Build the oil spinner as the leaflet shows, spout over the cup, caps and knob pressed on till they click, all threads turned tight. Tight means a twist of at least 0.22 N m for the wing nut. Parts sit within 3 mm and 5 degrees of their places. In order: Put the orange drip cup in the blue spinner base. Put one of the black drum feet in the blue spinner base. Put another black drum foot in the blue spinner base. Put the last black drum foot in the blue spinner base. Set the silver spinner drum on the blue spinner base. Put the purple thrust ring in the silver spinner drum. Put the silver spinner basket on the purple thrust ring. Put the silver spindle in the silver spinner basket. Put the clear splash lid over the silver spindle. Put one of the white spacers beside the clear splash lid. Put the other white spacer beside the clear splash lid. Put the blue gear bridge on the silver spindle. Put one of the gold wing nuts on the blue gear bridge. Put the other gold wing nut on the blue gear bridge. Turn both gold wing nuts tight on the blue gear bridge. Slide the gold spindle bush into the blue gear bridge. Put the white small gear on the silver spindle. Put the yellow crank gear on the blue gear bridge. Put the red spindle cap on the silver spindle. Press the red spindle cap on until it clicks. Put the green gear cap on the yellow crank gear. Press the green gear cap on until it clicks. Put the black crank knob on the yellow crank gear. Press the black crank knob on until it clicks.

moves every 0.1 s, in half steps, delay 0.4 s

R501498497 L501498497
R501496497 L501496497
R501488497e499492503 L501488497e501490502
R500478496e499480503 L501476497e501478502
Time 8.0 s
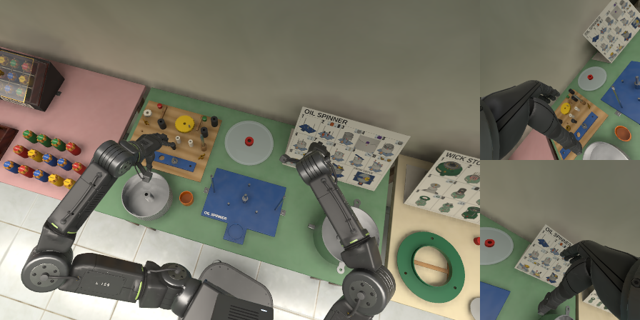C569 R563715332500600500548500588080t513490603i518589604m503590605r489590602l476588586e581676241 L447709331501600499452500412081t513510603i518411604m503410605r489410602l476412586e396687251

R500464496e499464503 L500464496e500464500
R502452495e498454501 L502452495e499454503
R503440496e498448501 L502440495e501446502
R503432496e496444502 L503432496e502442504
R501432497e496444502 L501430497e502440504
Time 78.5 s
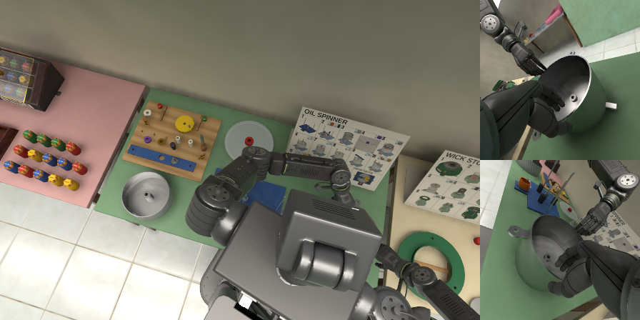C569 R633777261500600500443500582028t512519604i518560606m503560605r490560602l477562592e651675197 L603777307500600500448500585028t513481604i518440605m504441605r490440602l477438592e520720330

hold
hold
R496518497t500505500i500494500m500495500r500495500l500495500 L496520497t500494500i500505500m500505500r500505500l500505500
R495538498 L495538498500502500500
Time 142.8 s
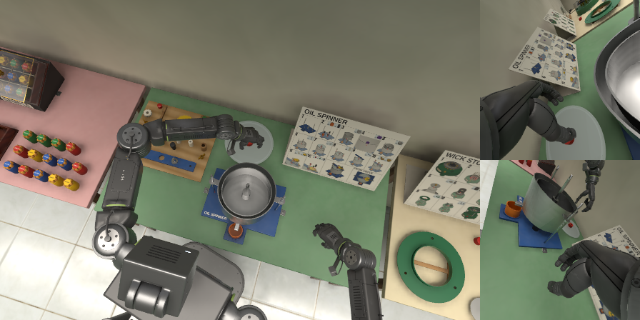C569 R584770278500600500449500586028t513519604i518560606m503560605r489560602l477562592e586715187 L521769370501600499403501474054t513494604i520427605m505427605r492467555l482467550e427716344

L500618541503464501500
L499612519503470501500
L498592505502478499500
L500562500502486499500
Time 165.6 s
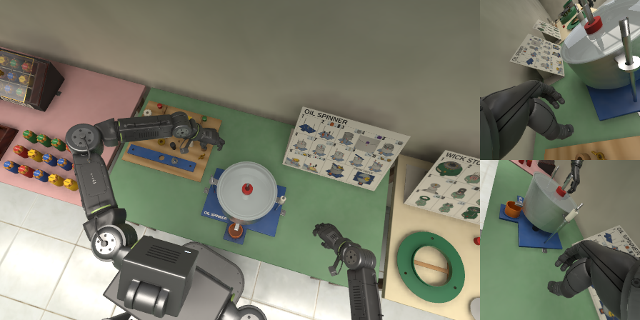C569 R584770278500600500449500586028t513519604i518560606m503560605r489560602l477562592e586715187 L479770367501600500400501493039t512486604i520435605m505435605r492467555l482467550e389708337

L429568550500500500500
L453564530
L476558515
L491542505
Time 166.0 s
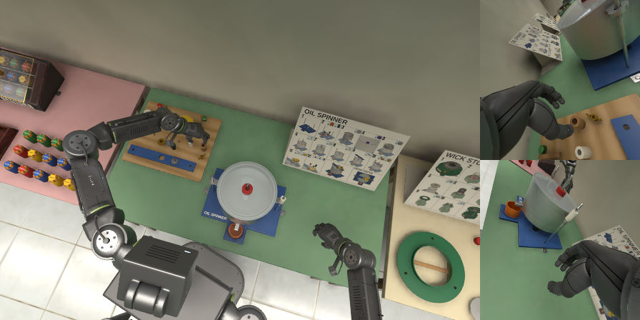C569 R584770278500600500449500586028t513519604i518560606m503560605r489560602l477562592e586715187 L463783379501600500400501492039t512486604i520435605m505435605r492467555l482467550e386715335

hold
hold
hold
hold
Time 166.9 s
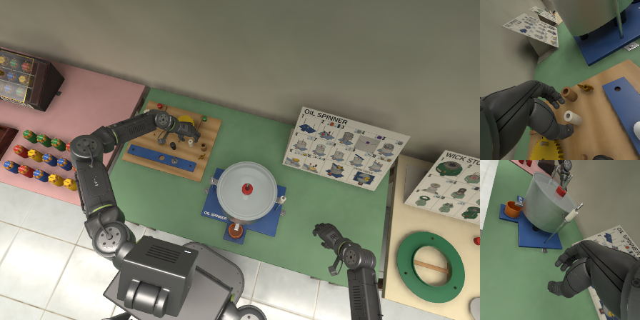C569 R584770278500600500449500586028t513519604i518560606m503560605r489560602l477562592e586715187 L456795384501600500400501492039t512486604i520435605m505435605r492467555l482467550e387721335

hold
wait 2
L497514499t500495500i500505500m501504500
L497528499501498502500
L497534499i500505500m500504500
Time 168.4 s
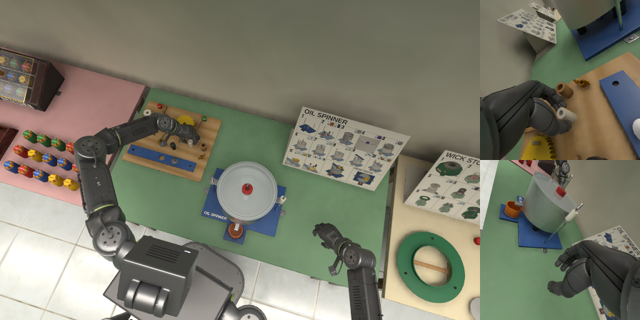C569 R584770278500600500449500586028t513519604i518560606m503560605r489560602l477562592e586715187 L456801384500600500400500492020t512478604i520447606m505444605r492467555l482467550e389723336

L497488499t501494498i499505498m500502499r500500499
L497468499t501489497i498507498m500504498r500500498l500500498
L501444493t501490497i499506498r500500497l501500498e487470498
L507428483i499506498e480458493
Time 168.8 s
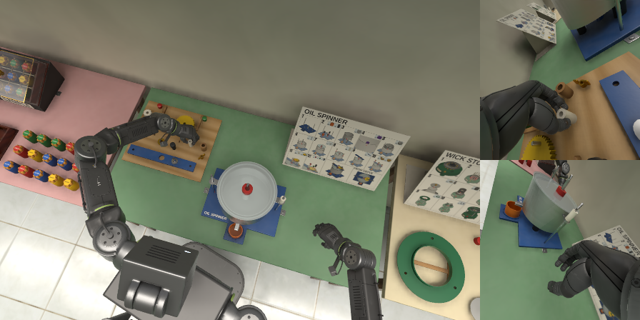C569 R584770278500600500449500586028t513519604i518560606m503560605r489560602l477562592e586715187 L456801384500600500400500492014t512475605i521450606m505447605r492467555l482467550e389723336

L517416464r500500498l501500498
L530410442t501490497i499507498m500505498r500500498l500500498
L540406423t501489497r500500498l500500498
L545402411t502487496i498508498m499506498r500500498l500500498
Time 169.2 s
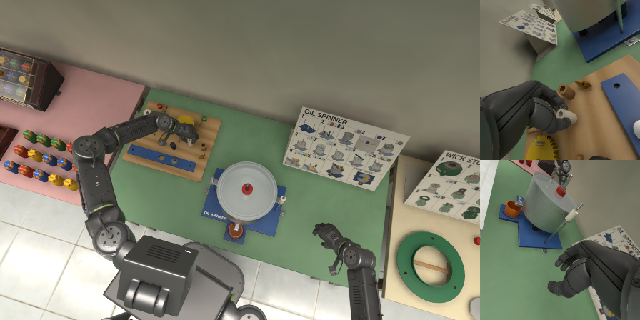C569 R584770278500600500449500586028t513519604i518560606m503560605r489560602l477562592e586715187 L456796384500600500400500492013t512474604i520451605m505448605r492467553l483467548e387719335

L548400408r500500498
L548398405r500500498l500500498
L548400405l500499498e487460489
L550400404e497460495
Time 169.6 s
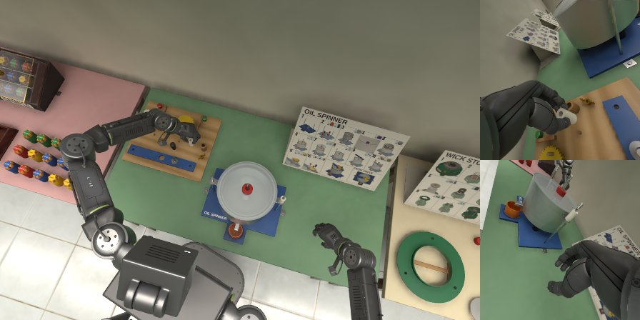C569 R584770278500600500449500586028t513519604i518560606m503560605r489560602l477562592e586714187 L461782375500600500400500492012t512474604i521451606m506448605r492467551l483467546e382712332

L550400404i498508497r499499499e504458498
L550400404e510458501
L547400403e518454504
L547400403
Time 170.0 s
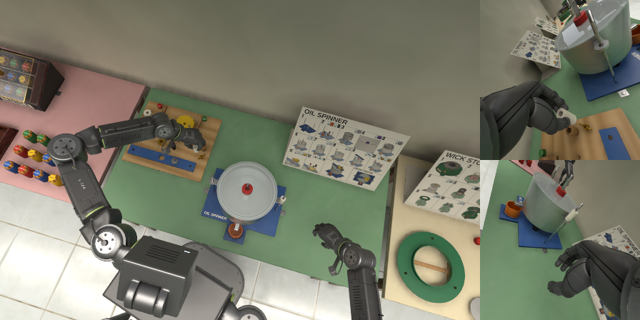C569 R584770278500600500449500586028t513519604i518560606m503560605r489560602l477562592e586715187 L468766361500600501400500492012t512474604i520451606m504448605r492467549l482467544e379706330

L545404407
L544410414
L536432428
L527460444499500498500
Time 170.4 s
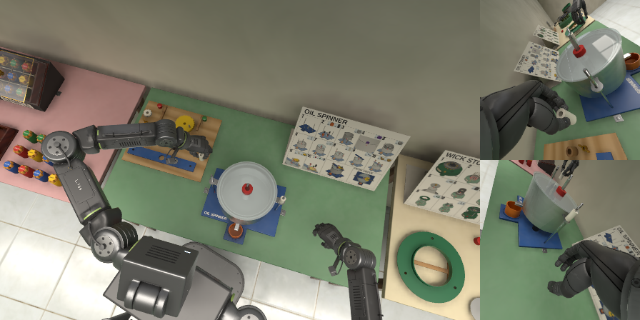C569 R584770278500600500449500586028t513519604i518560606m503560605r489560602l477562592e586715187 L476750346500600500400500492012t512474604i520452606m504448605r491466548l482466543e381699331

L515492465
L506520481t501489497i499507497m501504498r500499499l500499499
L502530492t501491498i499506498
L498524496
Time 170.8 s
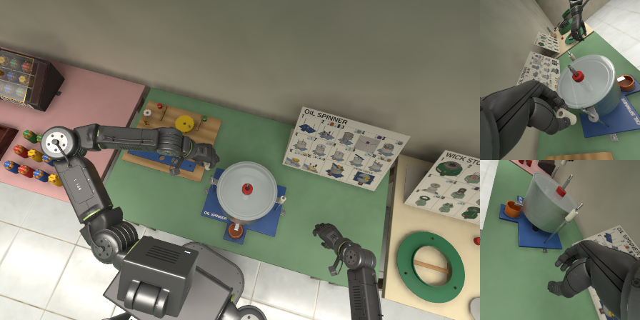C569 R584770278500600500449500586028t513519604i518560606m503560605r489560602l477562592e586715187 L483737333499600500400499492012t512474604i520452606m504448605r491466548l482466543e386692332

Lr500499500
L497504499m500503499
hold
hold
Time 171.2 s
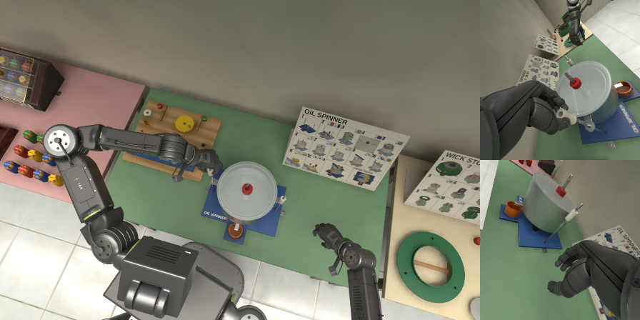C569 R584770278500600500449500586028t513519604i518560606m503560605r489560602l477562592e586715187 L485739329500600500400500492012t512475604i521452606m506448605r492465547l482465543e387693333

hold
hold
hold
L497500499
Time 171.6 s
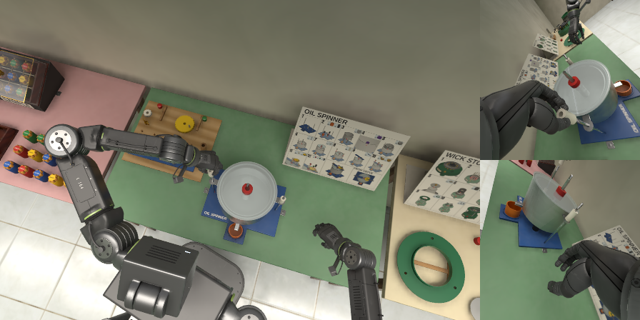C569 R584770278500600500449500586028t513519604i518560606m503560605r489560602l477562592e586715187 L485740329500600500400500492012t512475605i520452606m506448605r492465547l482465543e387693333

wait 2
L499504498498500501500
L500508496496500502500
L500514496
L499518498
L499526498e506502503
L497536499
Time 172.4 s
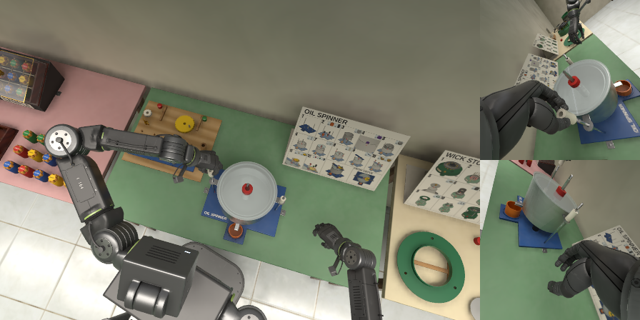C569 R584770278500600500449500586028t513519604i518560606m503560605r489560602l477562592e586715187 L485741329500600499400500492012t512475605i520452606m506448605r492465547l482465542e387694333

L497548499
L496560497
L496566497
L498566496
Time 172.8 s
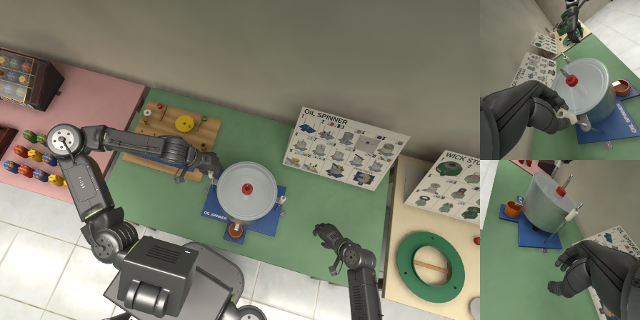C569 R584770278500600500449500586028t513519604i518560606m503560605r489560602l477562592e586715187 L485744329499600498400499492012t512475605i520452606m506448605r492465547l482465542e388694333

L499554498t503490497m499504498r500499499
L499538498
L499520498
hold
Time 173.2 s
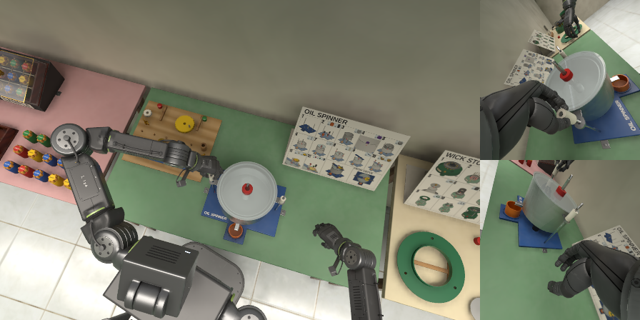C569 R584770278500600500449500586028t513519604i518560606m503560605r489560602l477562592e586715187 L485753329499600498400499492012t512475605i520452606m506448605r492465547l482465542e388697334

hold
L497500499
L497500499
Lt501491497m500503499
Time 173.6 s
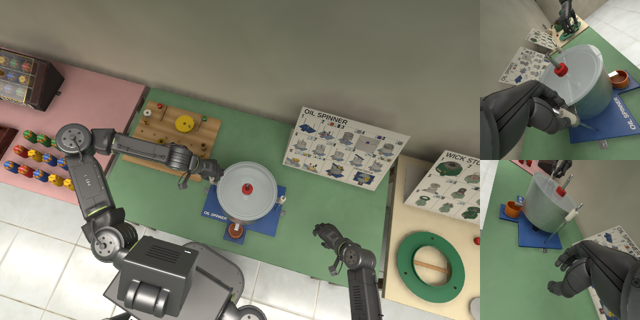C569 R584770278500600500449500586028t513519604i518560606m503560605r489560602l477562592e586715187 L485760329499600498400499492012t513474604i521451606m505448604r492464547l482465542e389700335

Lt500495499i499503499m500502500
L497498499t500500501i500501500m500501500
L497496499t500501500i500499500m500499500
Lt501501500i500498500m500498500
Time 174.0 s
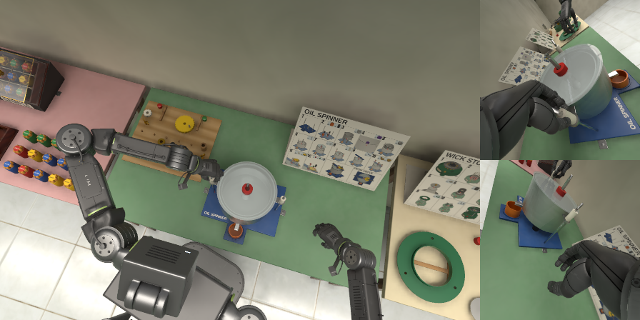C569 R584770278500600500449500586028t513519604i518560606m503560605r489560602l477562592e586715187 L485760329499600498400499492012t513474604i520451606m505448604r492464547l482465542e389700335

L499484498t501502499i500497499m500497499
L499462498t500503500i500497500m500497500e502476495
L499438498500498500500t500508500i500488500m500491500r500501503l500501502e495468491
L497416499500494500500t499512500i499484500m500486501l500502504
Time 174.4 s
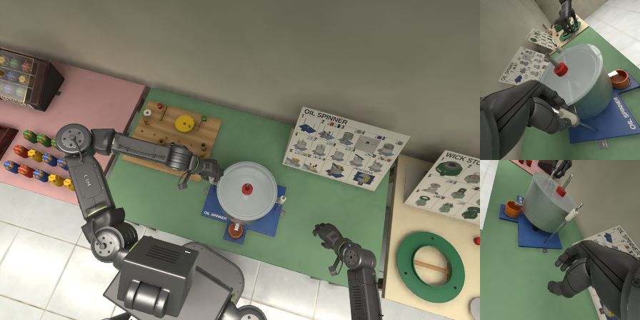C569 R584770278500600500449500586028t513519604i518560606m503560605r489560602l477562592e586715187 L485759329499600498400499492015t513476605i521450606m505447605r492464547l482465542e389700335

L490422503500490500500t500516500i499481499m500482500r500502506l500501503
L476446511500484500500t500511500m500488500r500501503l500501505
L453482526500476500500m500494500
L426514543500468500500i500498500r500500502
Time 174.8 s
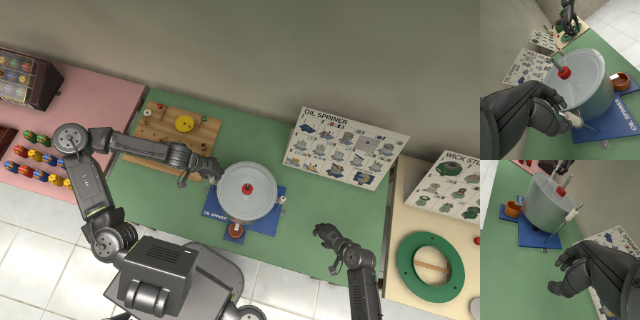C569 R584770278500600500449500586028t513519604i518560606m503560605r489560602l477562592e586715187 L485753329499600498400499491027t513481605i521443606m505441605r492464548l482466543e389698335

L402536558500460500500
L386548567501456502500l501500501
L379552571501452502500r500500502
L377554572501452502500
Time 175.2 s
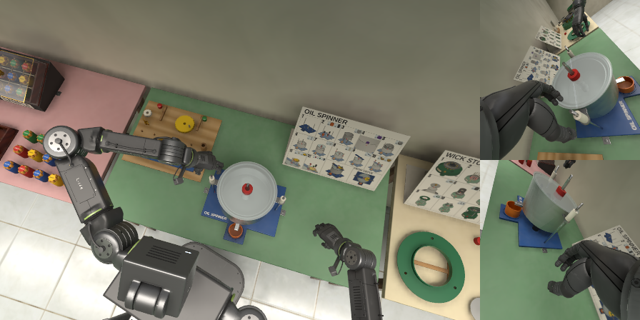C569 R584770278500600500449500586028t513519604i518560606m503560605r489560602l477562592e586715187 L480746333499600498402499479055t513494605i520427605m505427605r492466552l482467549e382697331

L378556573503452501500
L377556574503452501500
L377556574501450502500
L376558573501450502500
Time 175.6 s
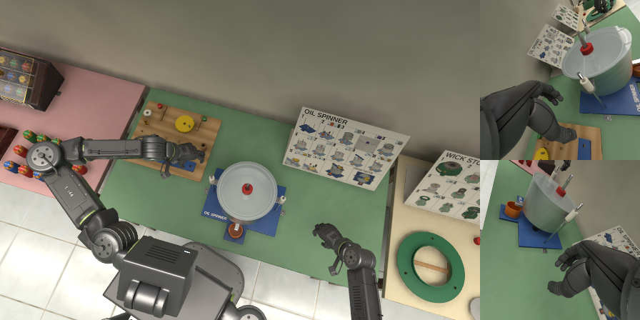C569 R584770278500600500449500586028t513519604i518560606m503560605r489560602l477562592e586715187 L462754344500600498410499456055t513494605i520427605m505426605r492466555l482467550e367707320

L381564570501450502500e469534444
L391576564504450503500e479528457
L412592553503448501500e488514479
L437612539503448501500e503498505
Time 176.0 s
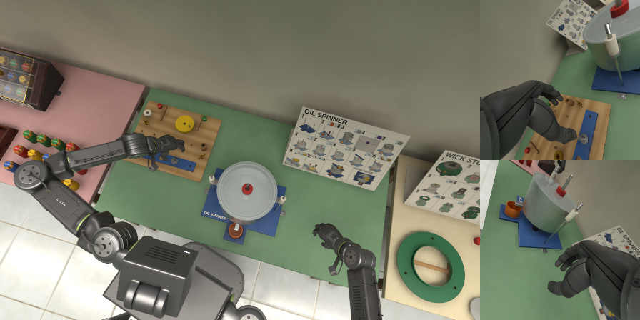C569 R584770278500600500449500586028t513519604i518560606m503560605r489560602l477562592e586715187 L443763356500600498425499434055t513494605i520427605m505426605r492466555l482467550e358715309

L461628524501450502500
L479638512503452501500
L492630502503458501500
L499608498502468499500
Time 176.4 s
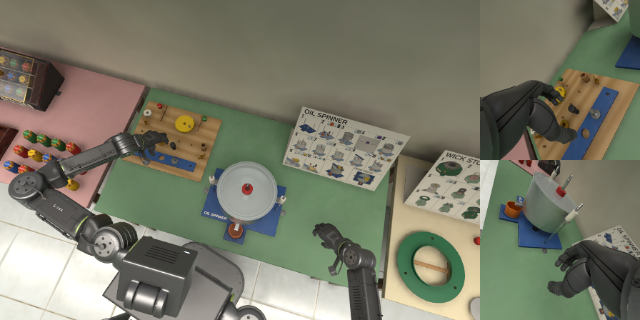C569 R583770278500600500449500586028t513519604i518560606m503560605r489560602l477562592e586715187 L428777365500600499447499416055t513494605i520427605m505426605r492466555l482467550e355718304

L503574496502480499500e532506542
L503540496e520508523
L501518497e509508509
hold
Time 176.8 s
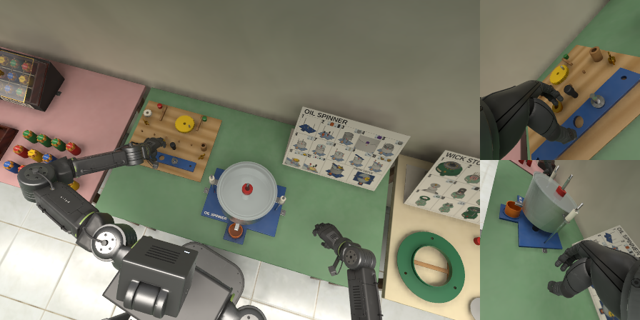C569 R584770278500600500449500586028t513519604i518560606m503560605r489560602l477562592e586715187 L425797367500600499468499405055t513494605i520427605m505426605r492466555l482467550e360716312

hold
hold
hold
L498512496t500498500i500503500m500503500
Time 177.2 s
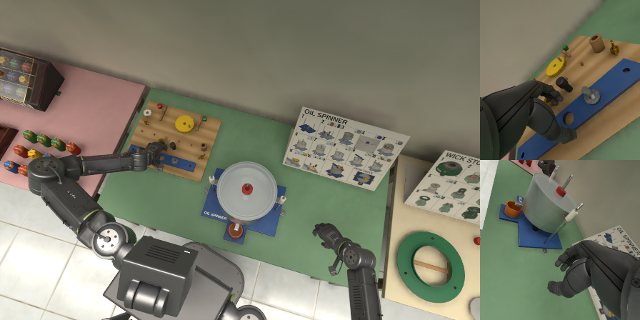C569 R584770278500600500449500586028t513519604i518560606m503560605r489560602l477562592e586715187 L425802367500600499473499404055t513494605i520427605m505426605r492466555l482467550e362718315

L498524496498500501500t500495500i500505500m500505500
L500530496i500505500
L501524497t500496500i500505500m500505500
L499516498t500496500i500505500m500505500
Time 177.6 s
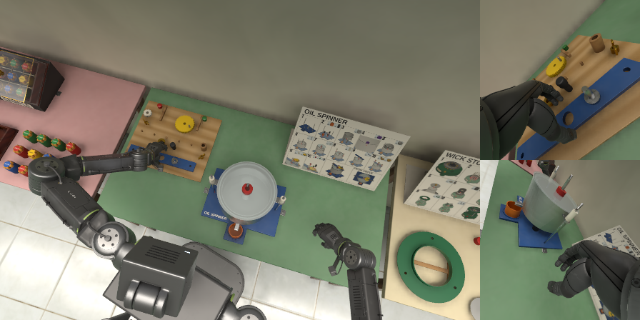C569 R584770278500600500449500586028t513519604i518560606m503560605r489560602l477562592e586715187 L425803367500600500473500404054t513494605i520427605m505427605r492466555l482467550e363718315

Lt500496500i500505500m500505500
Lt499496500i500499500m500505500
Lt500494499i500503499m500503499
Lt501481497i499509499m500508498r500500498l500500498
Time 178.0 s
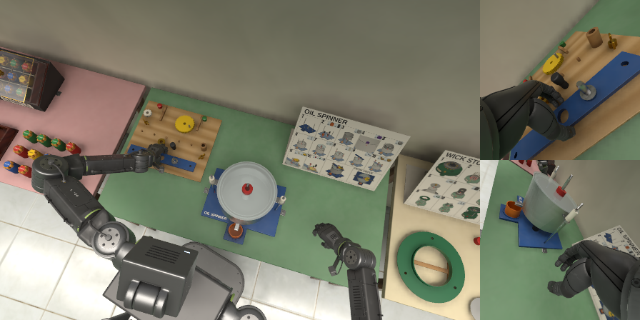C569 R584770278500600500449500586028t513519604i518560606m503560605r489560602l477562592e586715187 L425807367499600499473499404043t513489605i520433605m505433605r492466555l482467550e364718317

Lt502470491i499515497m500514495
Lt503468490i499516497m500515495r500500498
Lt503467490i499518497m500517495r500500498l501500498
L499488498i498518496r500500498
L501468497r500500498l501500498
L499436498t503467489r500500498l500500498
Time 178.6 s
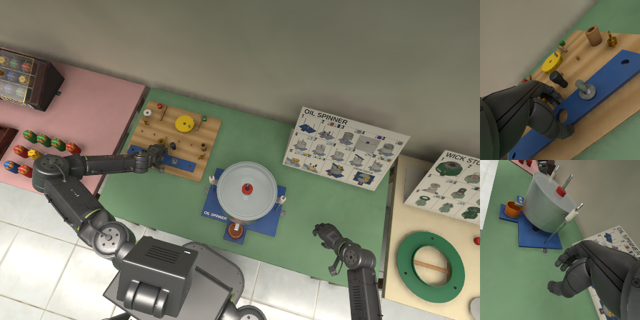C569 R584770278500600500449500586028t513519604i518560606m503560605r489560602l477562592e586715187 L425807367499600499473499404038t513486604i520435605m505435605r492466553l482467548e364719317

L499400498
L499374498i499517496r500500498l500500498
L501358497501500502500
L509354495
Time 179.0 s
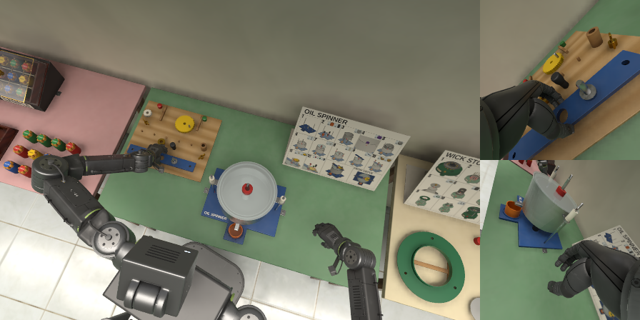C569 R584770278500600500449500586028t513519604i518560606m503560605r489560602l477562592e586715187 L425805367499600499473498404038t513486605i520436605m506436605r492466551l483467546e364718317

L522354495r499499498l500499499
L543362490500500500500
L568376488
L593394483
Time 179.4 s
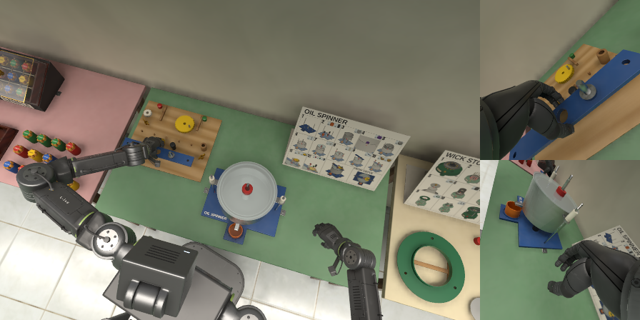C569 R583770278500600500449500586028t513519604i518560606m503560605r489560602l477562592e586715187 L425784367499600499473499404038t513486605i520436605m506436605r492466549l482467544e357716308

L613416481
L625432479
L632444478502500499500
L634450474e608454593
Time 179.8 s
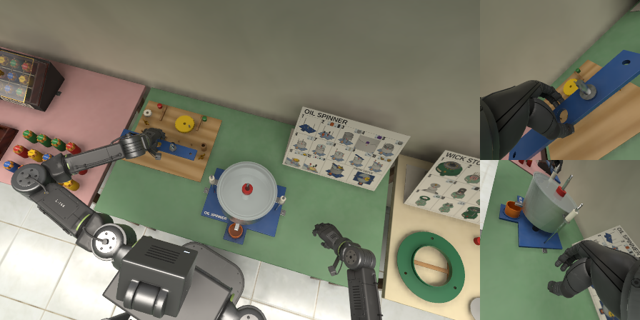C569 R583770278500600500449500586028t513519604i518560606m503560605r489560602l477562592e586715187 L432766366499600499473499404038t513486605i520436605m506436605r491465548l482466543e358714309

L636452469501500497500e617436584
L634452461e625414570
L630452454e630398554
L623450446e633386534
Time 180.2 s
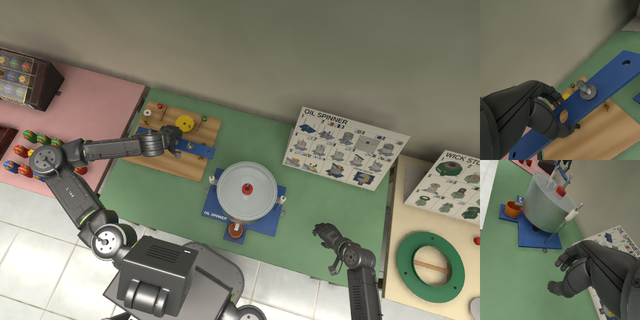C569 R584770278500600500449500586028t513519604i518560606m503560605r489560602l477562592e586715187 L452755363499600499473499404038t513486605i520436605m506436605r491465548l482466543e369710323

L619450439e636378515
L615450430e636374494
L610450422e638372472
L605450413e636374453
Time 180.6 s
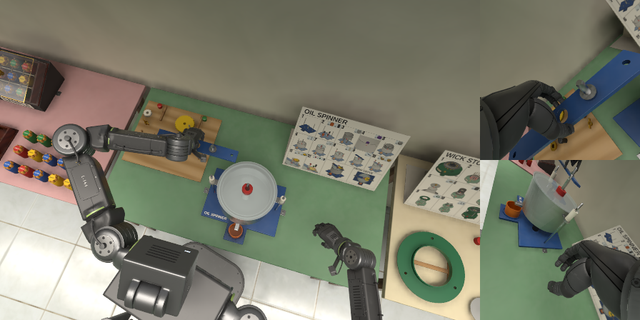C569 R584770278500600500449500586028t513519604i518560606m503560605r489560602l477562592e586715187 L474748357499600499473499404038t513486605i520436605m506436605r491465548l482466543e388699335

L599450407e632378432
L596452404e626394422
L593452403e618408412
L587458409e604434420
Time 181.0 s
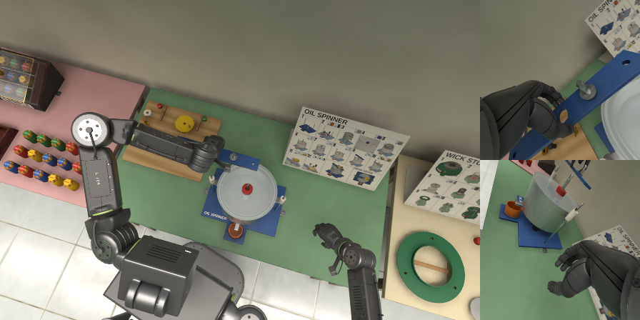C569 R584770278500600500449500586028t513519604i518560606m503560605r489560602l477562592e586715187 L494740344499600499473499404038t513486605i520436605m506436605r491465548l482466543e415674334

L577466417
L560492435t504467489r500499499l500499500
L539526456
L519552476
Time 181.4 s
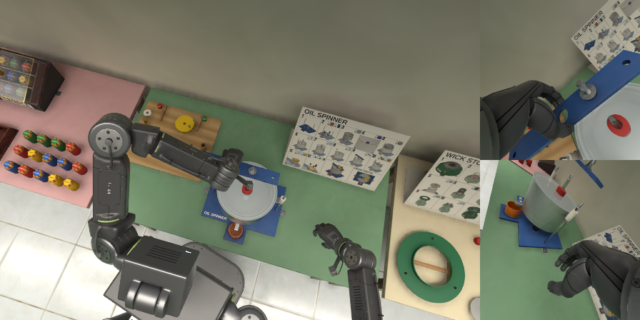C569 R584770277500600500449500586028t513519604i518560606m503560605r489560602l477562592e586715187 L510733329499600500474500404038t513486605i520436605m506436605r491465548l482466543e435658320

L508562489
L500552496
Le517520514
hold
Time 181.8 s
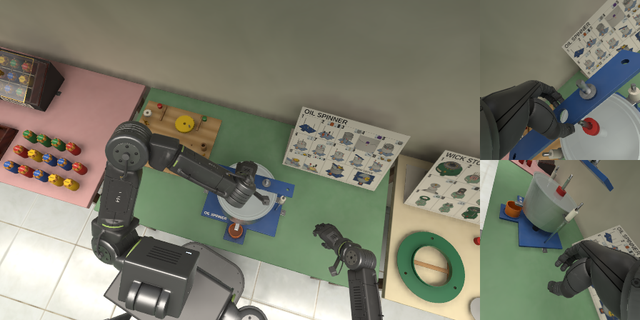C569 R584770277500600500449500586028t513519604i518560606m503560605r489560602l477562592e586715187 L518735321499600500474499404038t514486605i520436605m506436605r491464547l482465543e445658316

hold
hold
hold
hold
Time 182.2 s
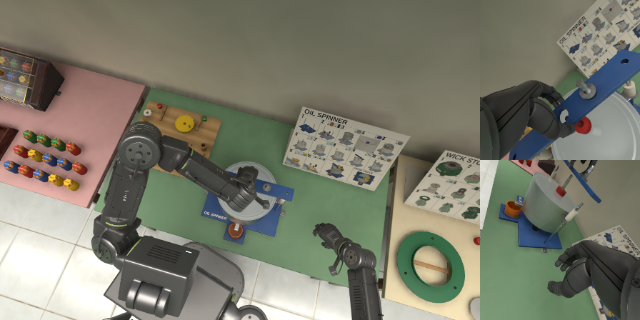C569 R584770278500600500449500586028t513519604i518560606m503560605r489560602l477562592e586715187 L519741320500600500474500404038t514486605i520436605m506436605r491464547l482465543e449661318

L496508500
L496520500500502500500
L494530501
L494532501500504500500
L494526501
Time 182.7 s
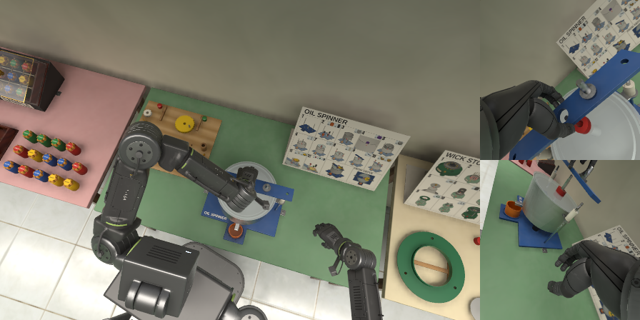C569 R584770278500600500449500586028t513519604i518560606m503560605r489560602l477562592e586715187 L519742320500600500473499404038t514486605i520436605m506436605r491464547l482465543e449661318

L496516500
L496506500
L498502501
L496500500
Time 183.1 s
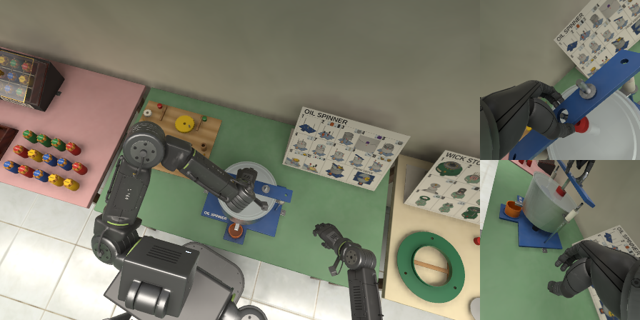C569 R584770278500600500449500586028t513519604i518560606m503560605r489560602l477562592e586715187 L518747321499600499472499404038t514486605i520436605m506436605r491464547l482465543e450663320

L495500498
L494500494
L496500493
L499500494
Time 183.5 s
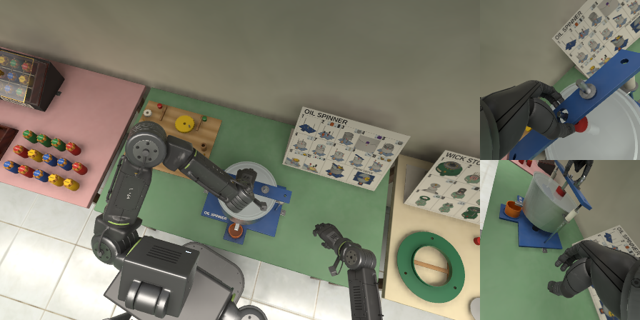C569 R584770277500600500449500586028t513519604i518560606m503560605r489560602l477562592e586715187 L518749321499600500472499404038t514486605i520436605m506436605r491464547l482465543e451664320

L504500498
L500500500
L496502502
L496500500
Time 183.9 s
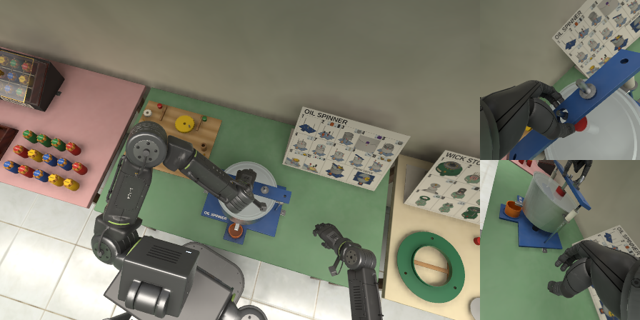C569 R584770278500600500449500586028t513519604i518560606m503560605r489560602l477562592e586715187 L518749320499600500472499404038t514486605i520436605m506436605r491464547l482465543e451664320

hold
hold
hold
Lt501467489r500499500
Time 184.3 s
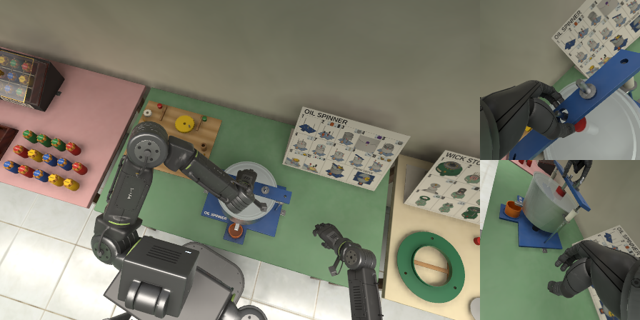C569 R584770278500600500449500586028t513519604i518560606m503560605r489560602l477562592e586715187 L518750321499600500472499404038t514486605i520436605m506436605r491464547l482465543e451665320

hold
L495496498
hold
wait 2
L497504499
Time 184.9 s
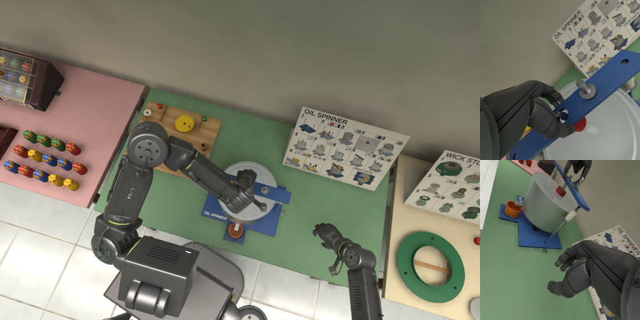C569 R584770278500600500449500586028t513519604i518560606m503560605r489560602l477562592e586715187 L518750320499600500472499404038t514486605i520436605m506436605r491464547l482465543e451665320

L497510499500498500500
L497518499
L497520499e515508499
L498516501
L497508504
L496502500
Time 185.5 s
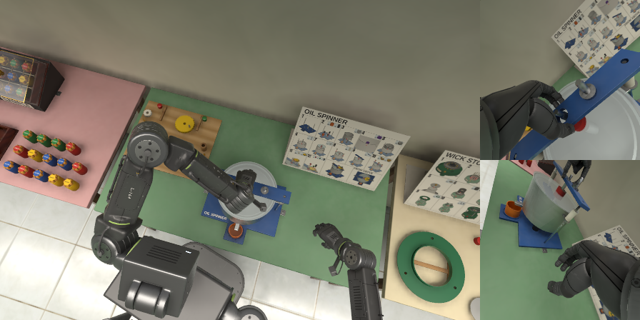C569 R584770278500600500449500586028t513519604i518560606m503560605r489560602l477562592e586715187 L518750320499600499472499404038t514486605i520436605m506436605r491464547l482465543e451665320

L493500499
L494500494
hold
L500500496
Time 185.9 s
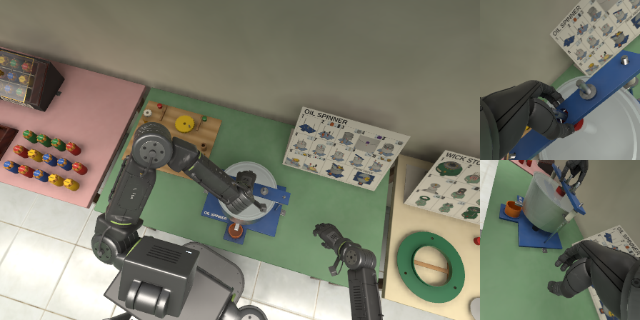C569 R584770278500600500449500586028t513519604i518560606m503560605r489560602l477562592e586715187 L518754321499600500473499404038t514486605i520436605m506436605r491464547l482465543e453666320

L502500499
L500502500
L497502499
L496504500
